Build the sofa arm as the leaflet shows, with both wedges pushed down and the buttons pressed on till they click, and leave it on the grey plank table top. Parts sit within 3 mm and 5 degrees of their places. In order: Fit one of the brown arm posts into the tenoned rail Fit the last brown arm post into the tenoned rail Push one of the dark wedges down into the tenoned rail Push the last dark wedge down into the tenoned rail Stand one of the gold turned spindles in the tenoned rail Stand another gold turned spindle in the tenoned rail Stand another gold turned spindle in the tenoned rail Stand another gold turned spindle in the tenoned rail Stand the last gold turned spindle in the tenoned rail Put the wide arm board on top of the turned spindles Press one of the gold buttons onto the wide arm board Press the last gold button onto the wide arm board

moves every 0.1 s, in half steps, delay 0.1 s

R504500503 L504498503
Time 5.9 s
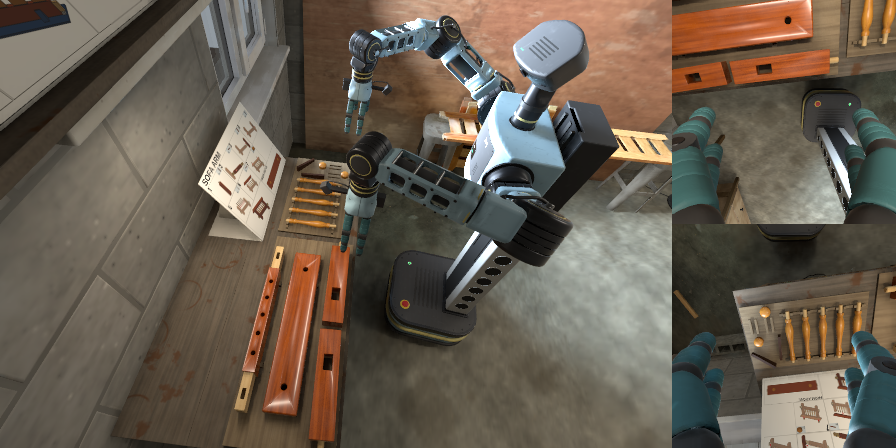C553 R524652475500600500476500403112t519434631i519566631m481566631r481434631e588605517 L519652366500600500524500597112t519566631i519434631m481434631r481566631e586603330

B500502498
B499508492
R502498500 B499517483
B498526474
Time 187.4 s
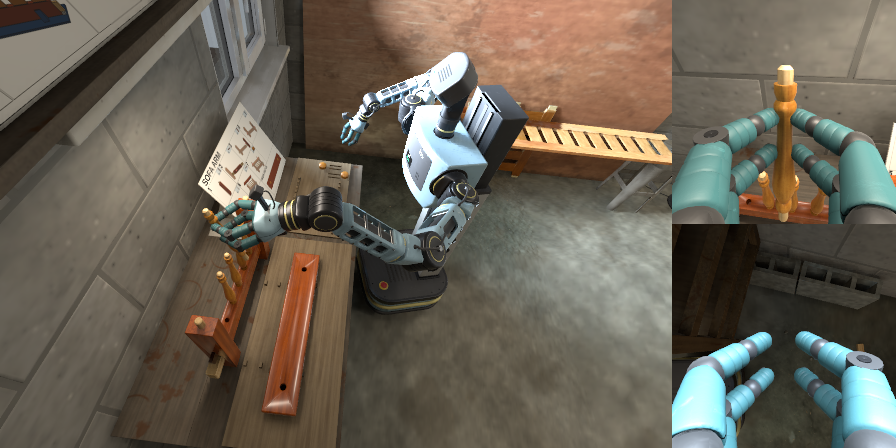C553 R526749571456589493485500599019t518482631i519518631m481517631r481483631e622674584 L445635345403524499500502600007t518512630i519489630m481487631r481513631e560666357

L471594402503496536500
L478614421502496532500
L486622445502498526500
L493620462501498518500
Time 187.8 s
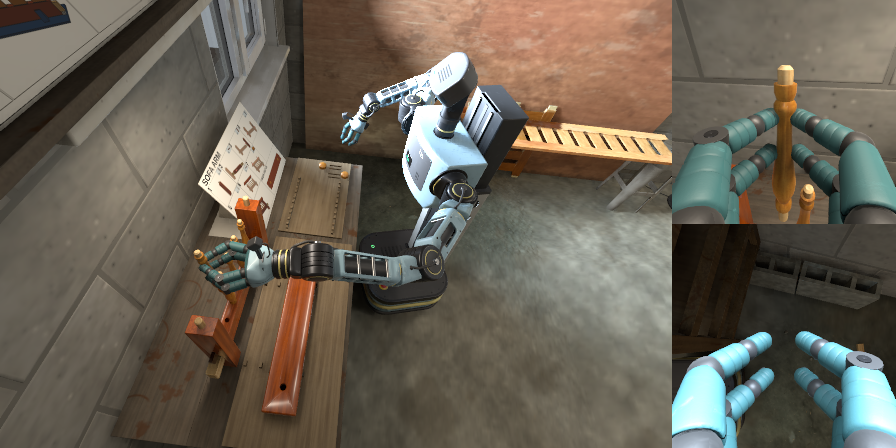C553 R526749571456589493485500599019t518482631i519518631m481517631r481483631e622674584 L441649333400508499499501600007t518512630i519489630m481487631r481513631e562674355

L496608478501500512500
L499592486
L499574492500500506500
L500558496
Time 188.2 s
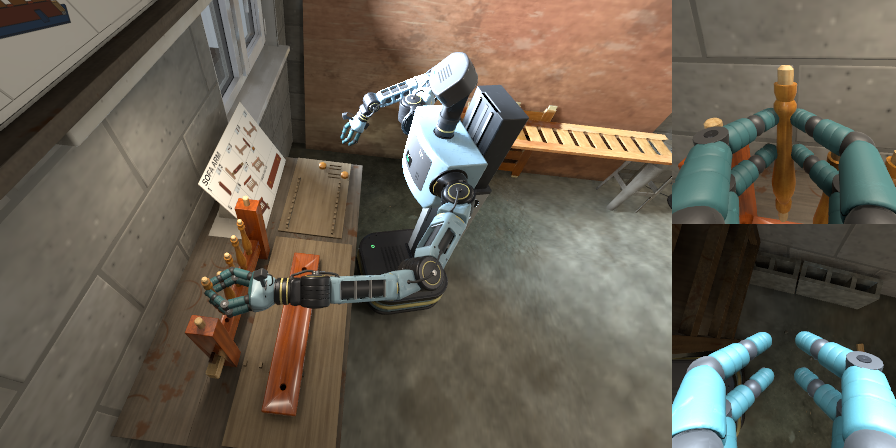C553 R526749571456589493485500599019t518482631i519518631m481517631r481483631e622674584 L440666328400501498498500600007t518512630i519489630m481487631r481513631e564685353

L502538498
L502520498
L502508500
hold
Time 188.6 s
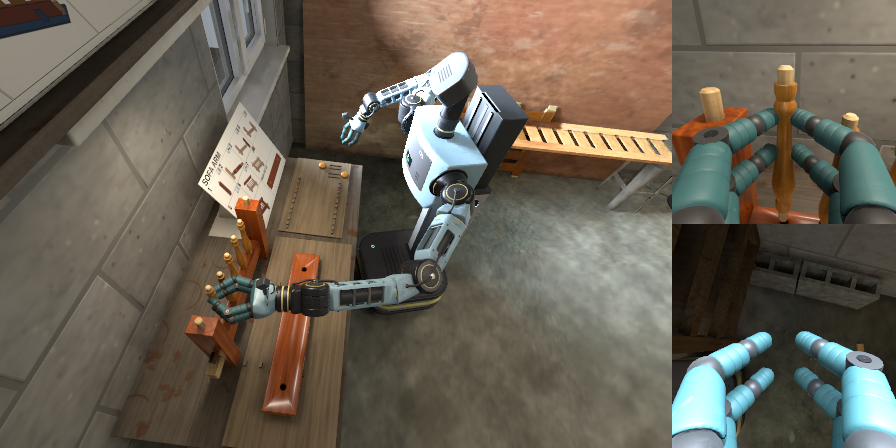C553 R526749571456589493485500599019t518482631i519518631m481517631r481483631e622674584 L440672328400500498498500600007t518512630i519489630m481487631r481513631e565690354

hold
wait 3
L502496504
hold
L502496504
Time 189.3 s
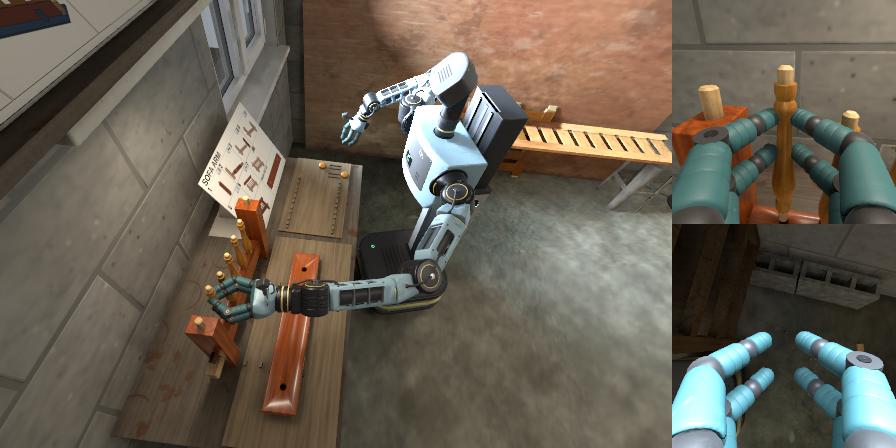C553 R526749571456589493485500599019t518482631i519518631m481517631r481483631e622674584 L440672328400500498498500600007t518512630i519489630m481487631r481513631e565690354

hold
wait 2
L502502500
L502506500
L502510500
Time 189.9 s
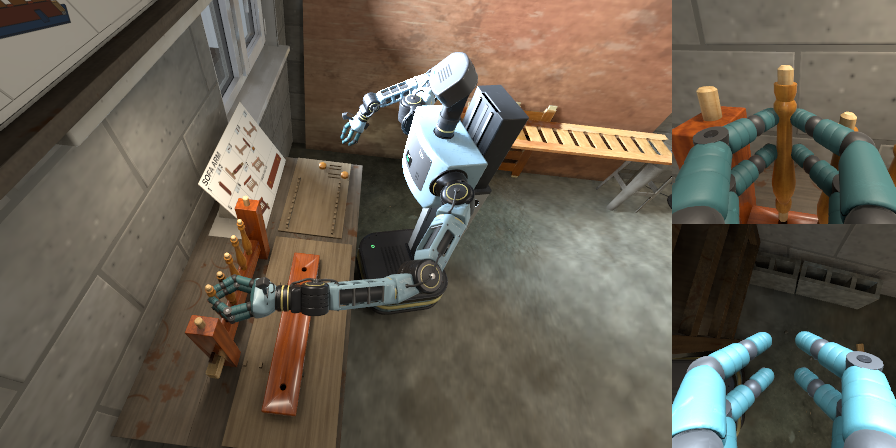C553 R526749571456589493485500599019t518482631i519518631m481517631r481483631e622674584 L440672328400500498498500600007t518512630i519489630m481487631r481513631e565690354

L502512500
L504512500
L504512500
L502514500
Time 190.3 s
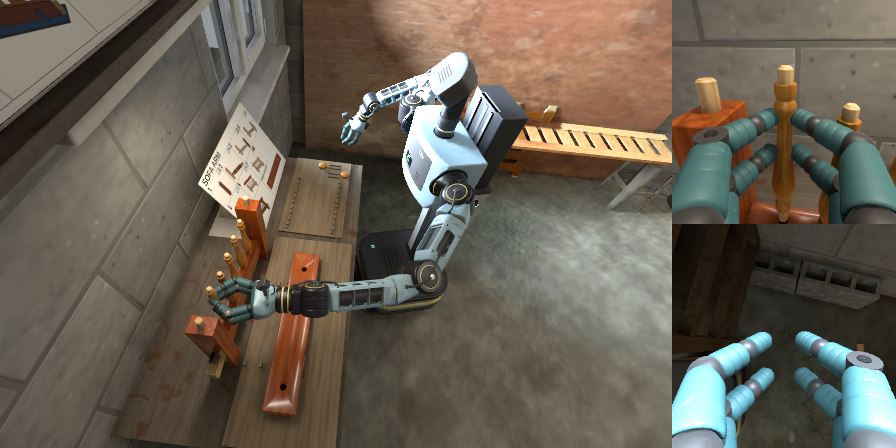C553 R526749571456589493485500599019t518482631i519518631m481517631r481483631e622674584 L440674328400500498498500600007t518512630i519489630m481487631r481513631e565691354

L502514500
L502514502
L502514502
L502514502
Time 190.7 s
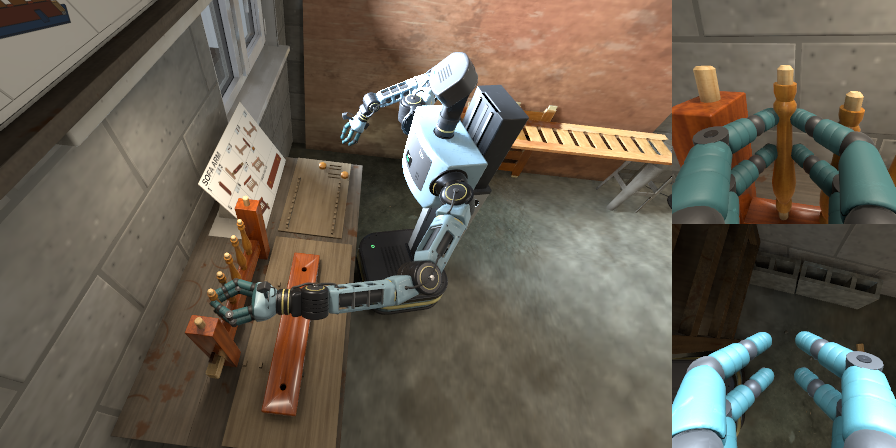C553 R526749571456590493485500599019t518482631i519518631m481517631r481483631e622674584 L440677328400500498498500600007t518512630i519489630m481487631r481513631e566692354

L502514500
L502514500
L502514500
L502512502
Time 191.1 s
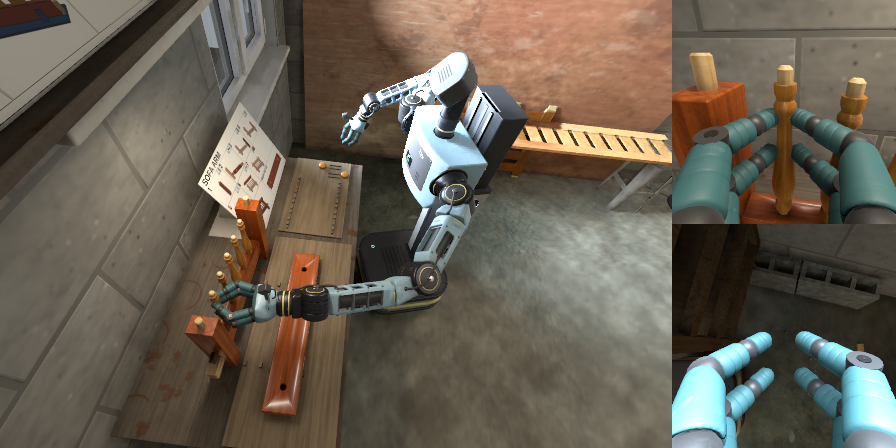C553 R526749571456589493485500599019t518482631i519518631m481517631r481483631e622674584 L440679328400500498498500600007t518512630i519489630m481487631r481513631e566693354

hold
hold
hold
L502498500
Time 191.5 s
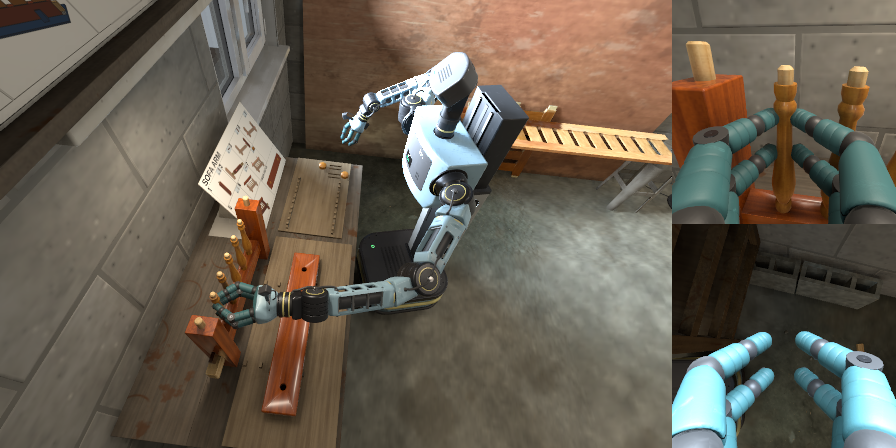C553 R526749571456589493485500599019t518482631i519518631m481517631r481483631e622674584 L440681328400500498498500600008t518512630i519489630m481487631r481514631e566694354

hold
Lt500493497i500511495m500512495r500487495
Lt500501500i500501500m500499500r500499500
Lt500502500i500498500m500498500r500502500
Lt500504500i500496500m500496500r500504500
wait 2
Lt500502500i500497500m500498500r500502500
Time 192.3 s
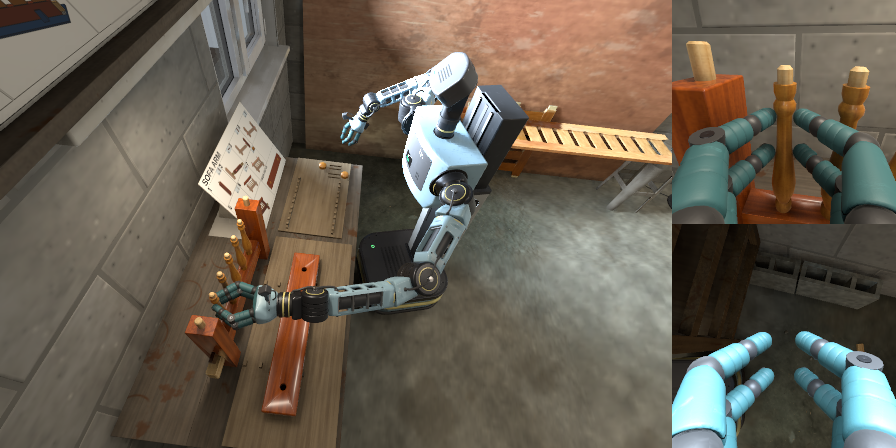C553 R526749571456589493485500599019t518482631i519518631m481517631r481483631e622674584 L440681328400500498498500600016t518517630i519484631m481483631r481518631e566694354

Li500497500
L508492501t500502501i500497500
L516482501m500499500
L524464502
L530446502502500500500
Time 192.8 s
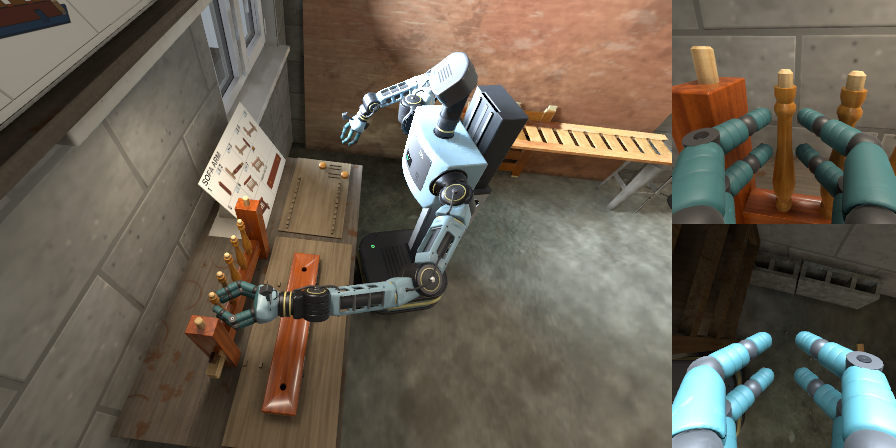C553 R526749571456590493485500599019t518482631i519518631m481517631r481483631e622674584 L441679328400500498498500600021t518519631i519481631m481481631r481519631e568693353

L532426502504500498500
L528410502506500496500
L522404502505500492500
L518406501509500489500
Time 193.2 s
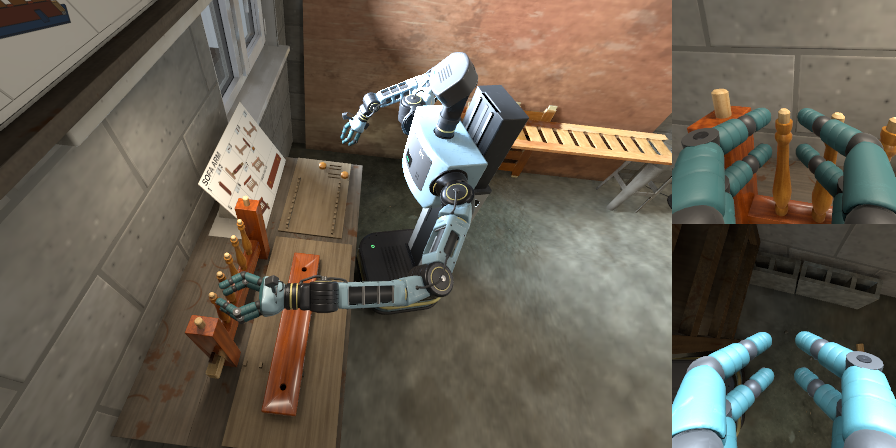C553 R526749571456589493485500599019t518482631i519518631m481517631r481483631e622674584 L446666328400502498498497600021t518519631i519481631m481481631r481519631e571686350

L516416501509500489500
L514426501511500489500
L514440501511500489500
L512452503509500489500
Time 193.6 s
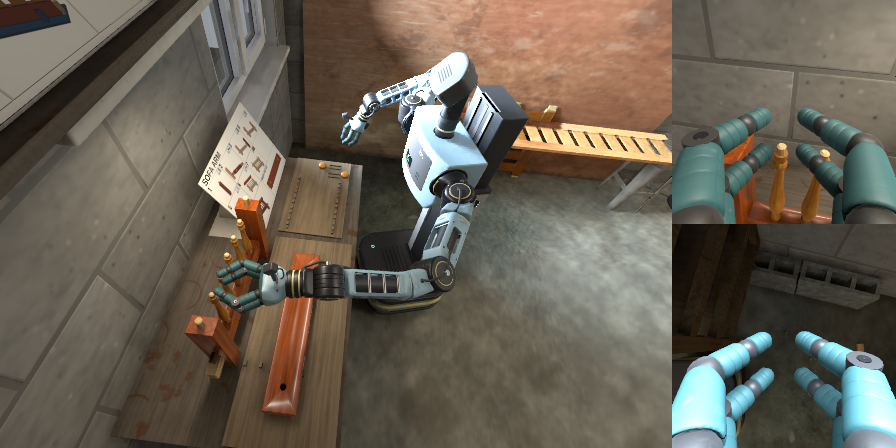C553 R526749571456589493485500599019t518482631i519518631m481517631r481483631e622674584 L448654328400509499498492600021t518519631i519481631m481481631r481519631e570680350

L510466501507498491500
L506480502
hold
hold
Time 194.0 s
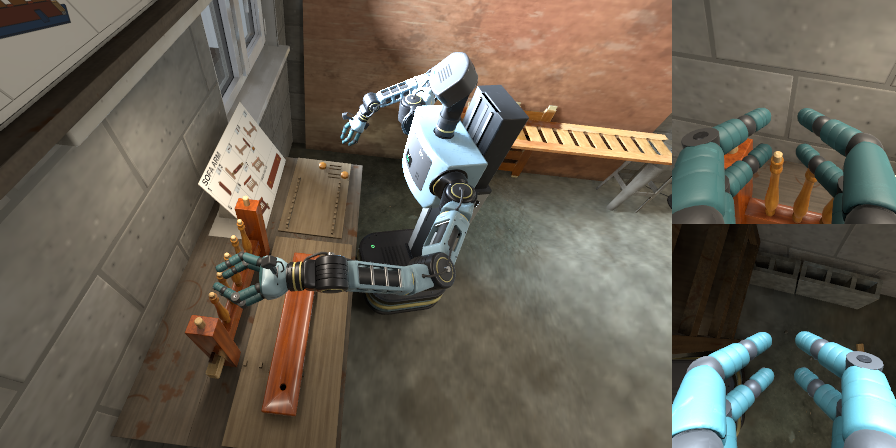C553 R526749571456589493485500599019t518482631i519518631m481517631r481483631e622674584 L449650329401512498497489599021t518519631i519481631m481481631r481519631e569677350

hold
L506500502506500494500t500506500i500494500m500494500r500506500
L510502501513498487500t500518500i500482500m500482500r500518500
L514512503522496476500t500528500i500471500m500471500r500529500
L520522504530492468500t500532500i500466500m500466500r500533500
